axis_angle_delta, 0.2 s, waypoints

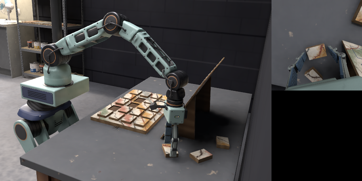R 650 -53 31, -1 -1 -100, -54 84 0, 91. Base. Camera 921 -981 599, -40 85 -33, 90 44 4

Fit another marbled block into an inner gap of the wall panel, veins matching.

position: 0.0 0.0 -0.3; rotation: -0.03 -0.98 -0.18 0.2
base: 0.0 0.0 0.0
